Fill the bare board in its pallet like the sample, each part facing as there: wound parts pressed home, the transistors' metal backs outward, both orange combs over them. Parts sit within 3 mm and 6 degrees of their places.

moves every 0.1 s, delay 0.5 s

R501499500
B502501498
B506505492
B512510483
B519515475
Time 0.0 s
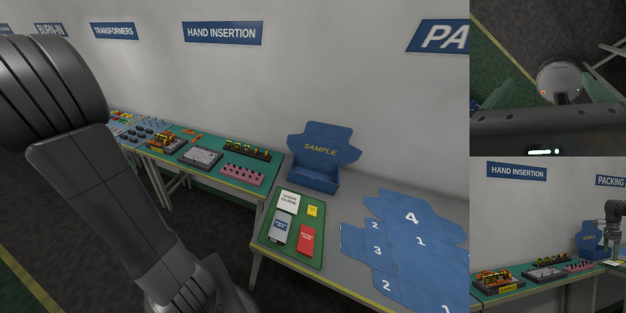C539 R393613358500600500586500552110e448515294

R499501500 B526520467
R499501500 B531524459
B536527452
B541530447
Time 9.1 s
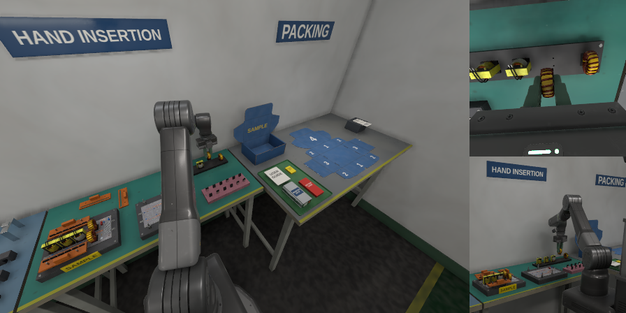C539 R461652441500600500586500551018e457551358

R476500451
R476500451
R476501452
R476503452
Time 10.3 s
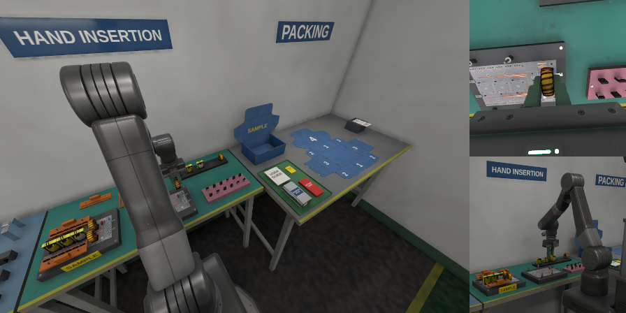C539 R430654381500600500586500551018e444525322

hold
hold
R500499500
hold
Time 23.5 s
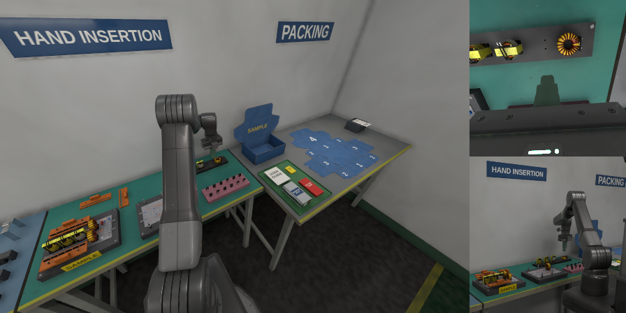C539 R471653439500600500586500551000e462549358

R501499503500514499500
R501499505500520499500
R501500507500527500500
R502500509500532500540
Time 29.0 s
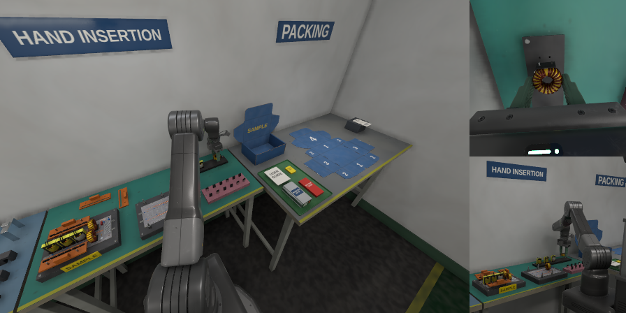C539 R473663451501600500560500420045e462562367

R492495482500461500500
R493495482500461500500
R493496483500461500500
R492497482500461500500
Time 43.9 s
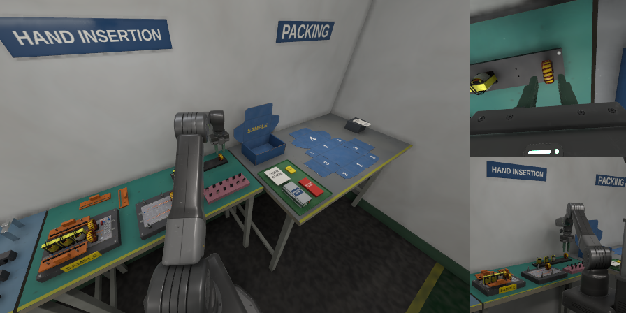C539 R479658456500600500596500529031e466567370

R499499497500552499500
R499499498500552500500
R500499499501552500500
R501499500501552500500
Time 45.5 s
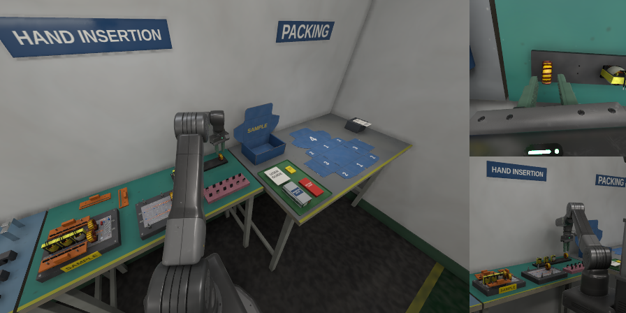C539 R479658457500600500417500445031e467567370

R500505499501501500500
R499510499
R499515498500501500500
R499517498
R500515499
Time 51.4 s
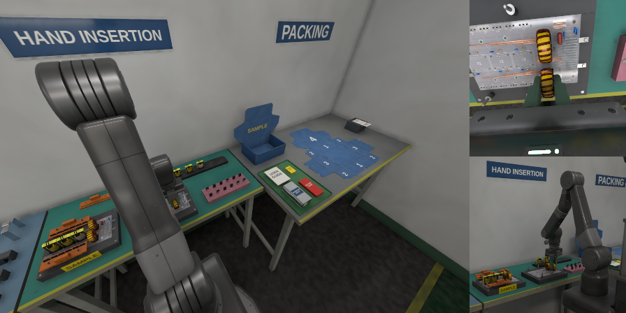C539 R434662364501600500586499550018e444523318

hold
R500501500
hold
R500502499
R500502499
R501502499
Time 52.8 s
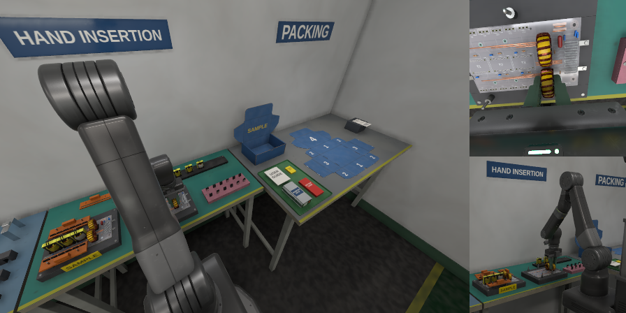C539 R433663365501600500586499550018e443524319

R501506500
R501507500
R500508500500500500500
R500509500
hold
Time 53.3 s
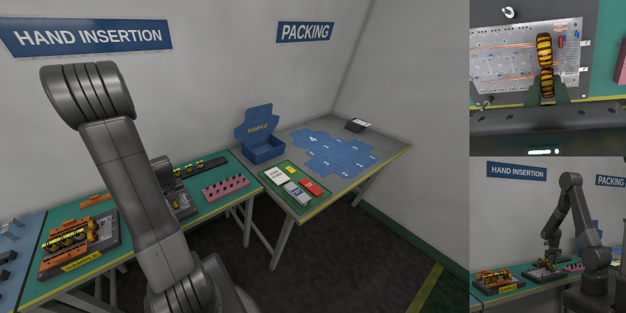C539 R433664365500600500586500550018e442525321

hold
R501505500
R501502500
R501499500
R501496500
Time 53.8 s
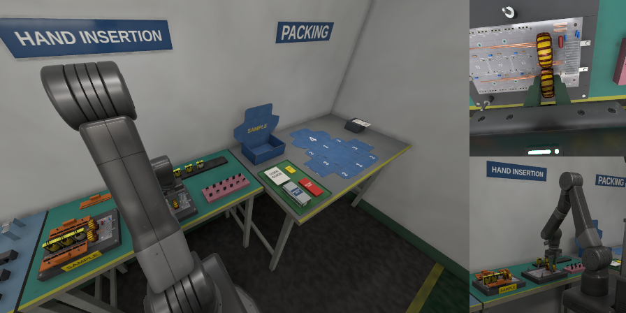C539 R433664366500600500586500551018e442525321

R500495499
R500496499
hold
hold
hold
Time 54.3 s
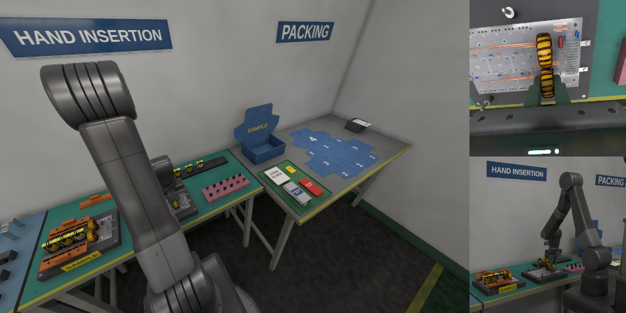C539 R433663365500600500586500550018e443524320

hold
hold
hold
hold
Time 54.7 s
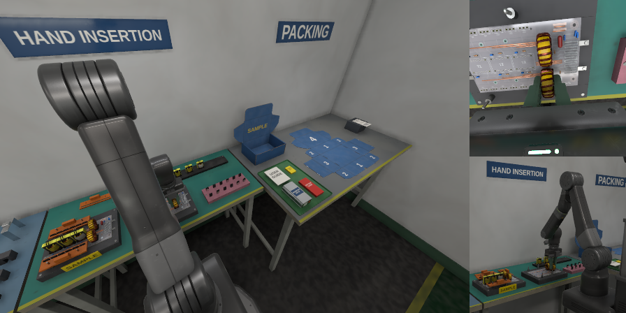C539 R433662365500600500586500550018e443524319

R501503500
R501506500
R500506499
R500505499
R500506499
R500508499
R500510499
R500512499
R500513499
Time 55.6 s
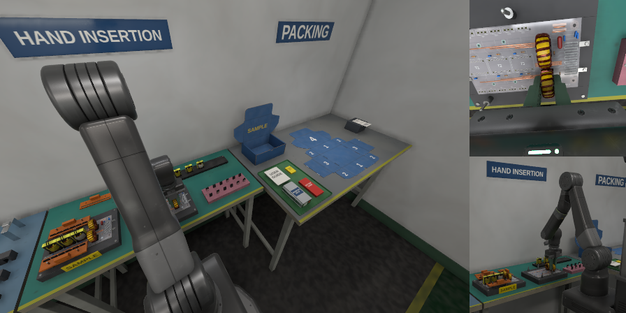C539 R433664366500600500586499551018e442525321

R500512499
R500508499
R500503499
R500499499
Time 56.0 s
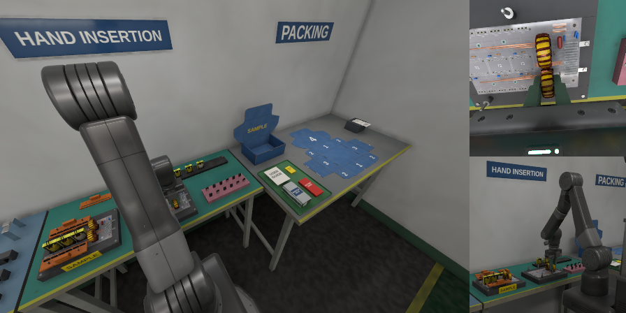C539 R433664366500600501586499551018e442525321

R500496499
R500495499
R501496499
hold
hold
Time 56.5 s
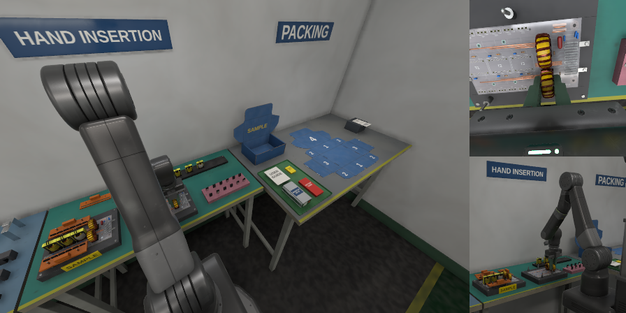C539 R433663366500600500586500550018e442525320

hold
R500503499
R500506499
R500506499
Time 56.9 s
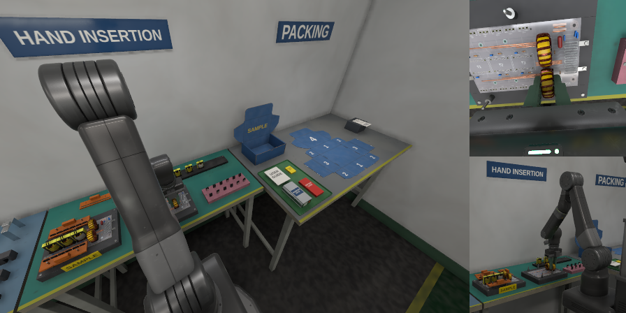C539 R433662365500600500586500551018e443524319

R500505500
R500506500
R500508500
R500510500
R500513500
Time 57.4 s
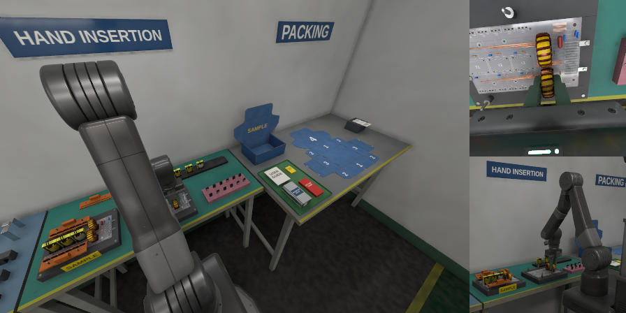C539 R433664365500600500586500550019e442525320

hold
hold
R501508499
R501502499
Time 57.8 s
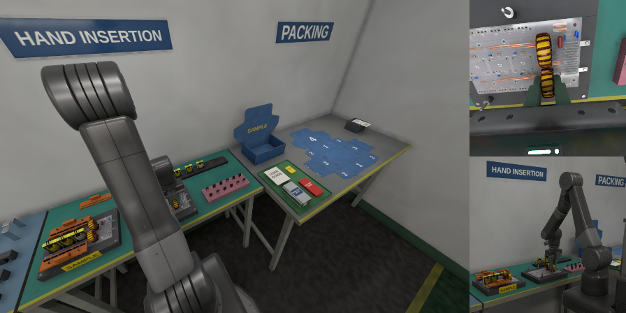C539 R433664366500600500586500551018e442525321

R501499499
R500496499
R500495500
R500496500
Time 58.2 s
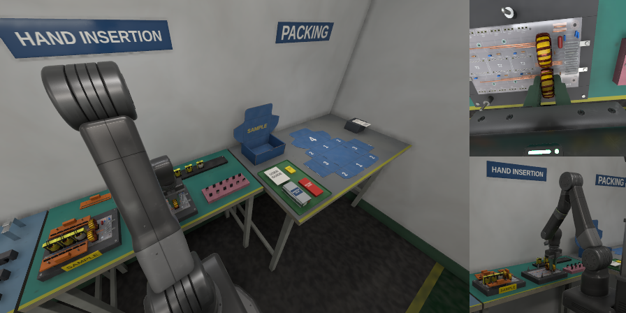C539 R433664366500600501586500551018e442525321

hold
hold
hold
R502500497
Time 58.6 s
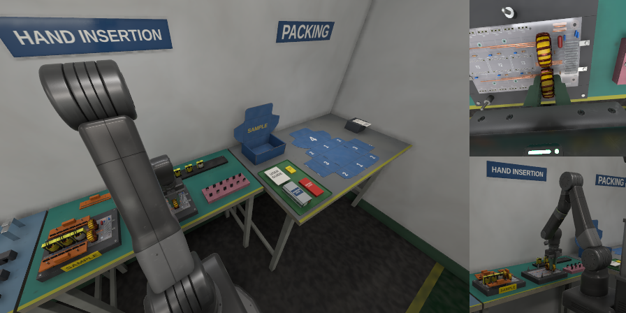C539 R433663365500600500586500551018e443524319

R503500495
R502500496
R501501499
R500502500
hold
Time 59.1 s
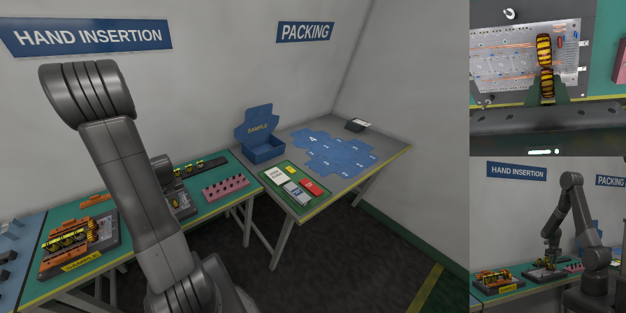C539 R434663365500600500586500551018e443524319

R500502499
R501503499
R501502499
R500501499
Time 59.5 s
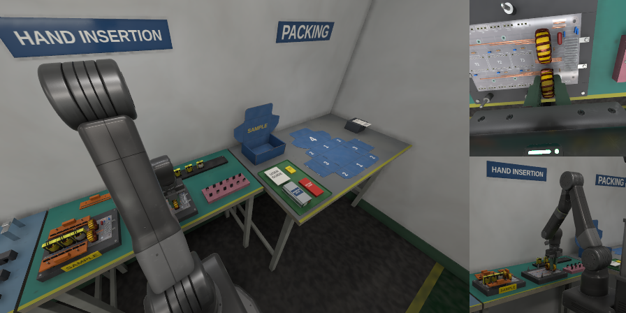C539 R434663364500600500586500550018e443524319

hold
hold
hold
R501503499
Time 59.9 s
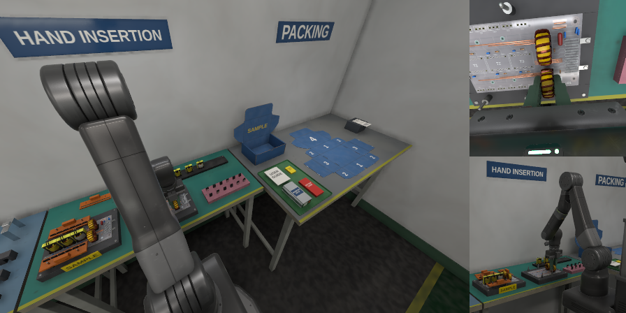C539 R434664364500600500586500551018e443525320

R501505499
R501507499
R501509499
R501511499
R501512499
R501513499
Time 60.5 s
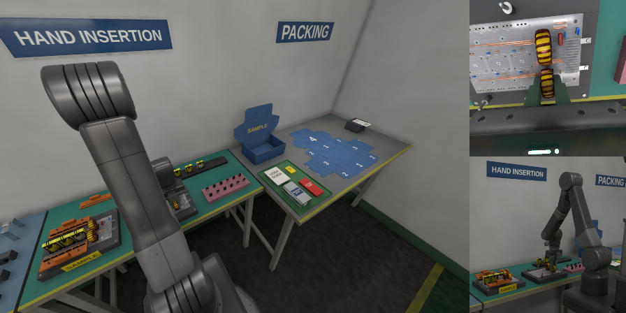C539 R434665365500600500586500551018e442525321

hold
hold
hold
R501509499
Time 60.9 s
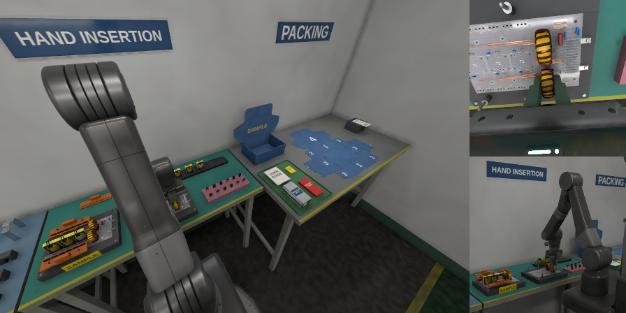C539 R434665365500600501586500551018e442525321

R501505499
R501502499
R501500499
R501498499
hold
R501497499
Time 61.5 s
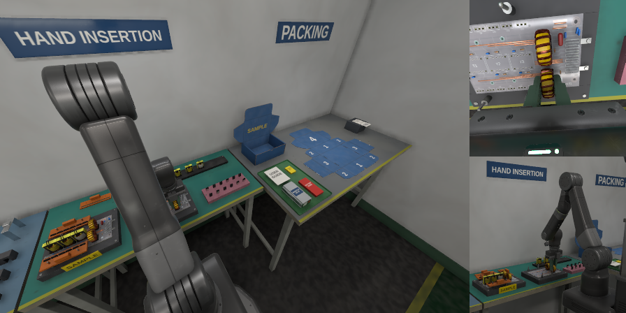C539 R434665365500600501586500551018e442525321

hold
hold
R501499499500500500500
hold
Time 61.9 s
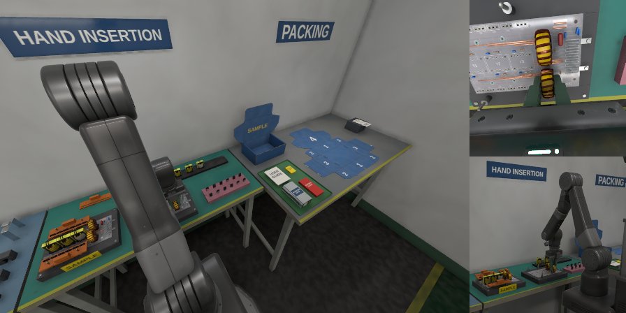C539 R434665364500600501586500551018e443525320

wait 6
R501499499500500500513
hold
hold
hold
R500499500
R500493499
R500485499
R500476499
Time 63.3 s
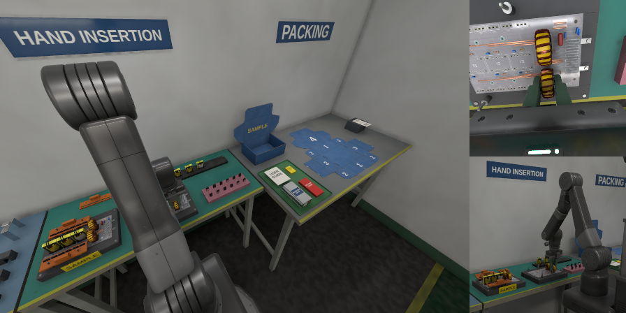C539 R434665364500600500586500551031e443525320

R501470502500502500500
R503468514499509500500
R506470528499517500512
R509480540500524500500
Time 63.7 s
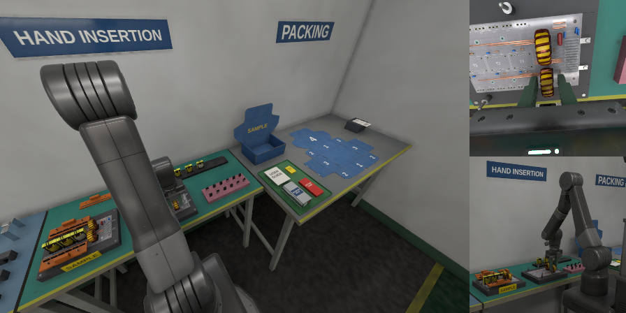C539 R434663364500600500586500551031e444523318

R510490546500528499500
R510496549500529499500
R510498550500530500500
R510500549501530500500
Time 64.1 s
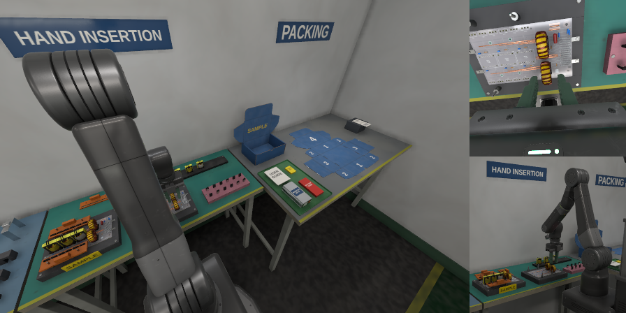C539 R435650369500600500591500542031e450519313

R510502549501529500500
R510502549501529500500
R511503549501530500500
R510504548500530500500
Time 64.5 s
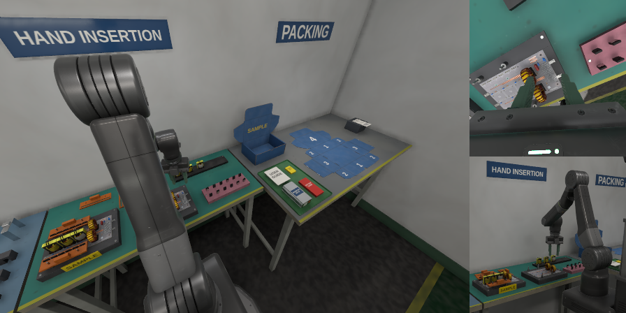C539 R439646389500600499600500502043e450525324

R510506547500529500500
R509510546501528500500
R509512542501526500500
R507515532501520500500
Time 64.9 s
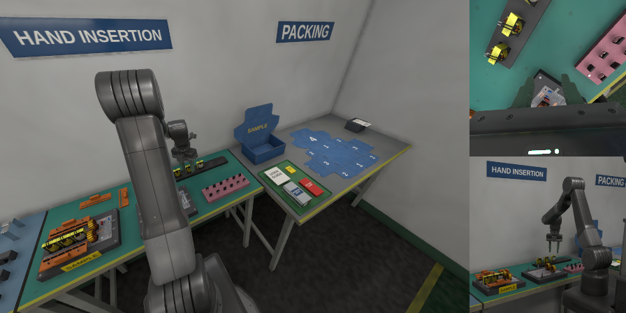C539 R444647410500600500591500458043e451533339

R504517521501513500500
R502514509501506500500
R500509502501502500500
R500504499
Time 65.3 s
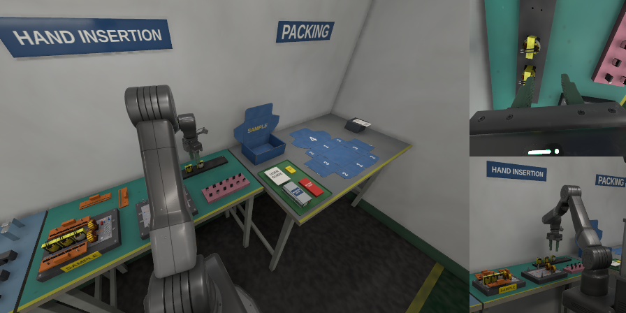C539 R448650431500600499565500424043e451546353

hold
hold
hold
hold
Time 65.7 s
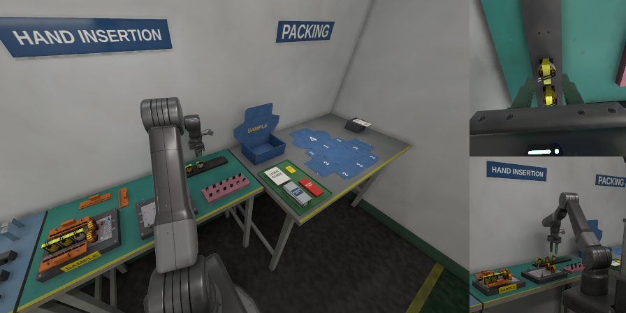C539 R450657439500600500551500414043e452552358

hold
R499498498
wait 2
R499499499
hold
R500501499
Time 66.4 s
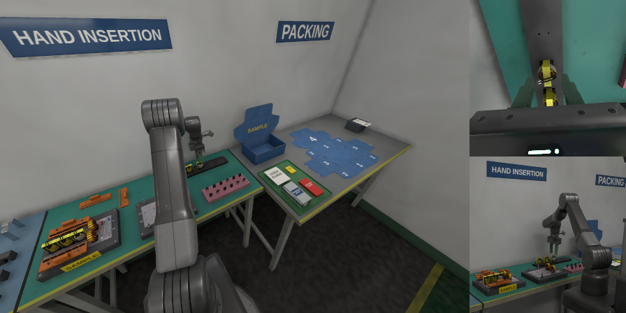C539 R450658439500600500551500414043e451552358

R500506499
R500511499
R500515498
R500517498
R500515499500500500500
R500512499
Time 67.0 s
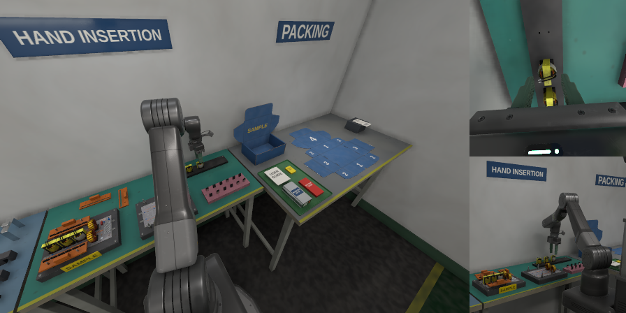C539 R450658439500600500551500414043e451553359

R500508499
R500504499
R499502499
hold
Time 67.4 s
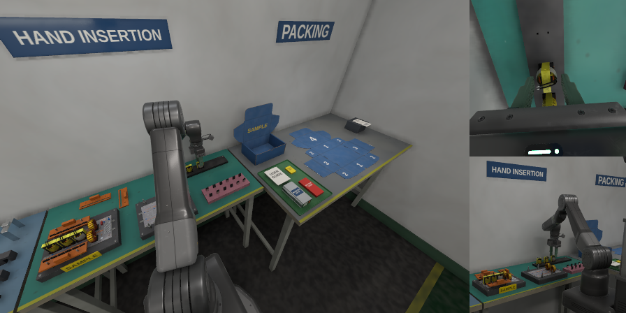C539 R450665439500600500551500414043e451556361

hold
R500499499500500500460
R500499499500500500460
R500499499500500500460
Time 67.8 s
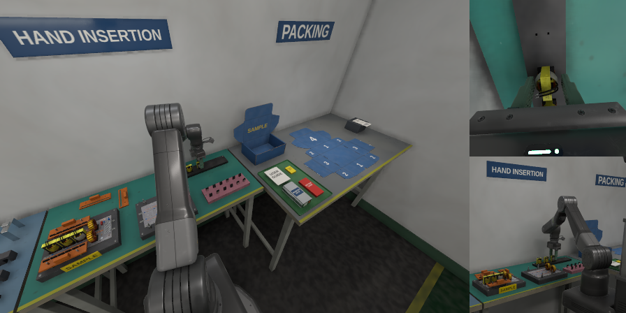C539 R450669439500600500551500414043e451557362

R500499499500500500468
R500497499
R500492499
R500485498
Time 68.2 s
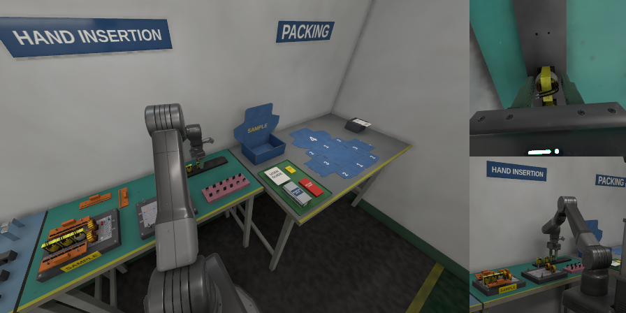C539 R450669439500600500551500414032e450558362

R499476496
R497468492
R493462482
R489461471
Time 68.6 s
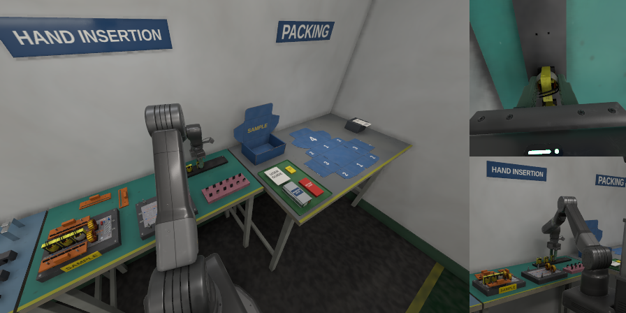C539 R450668439500600500551500414032e451557362

R486466462
R485473457
R484479455
R482483453
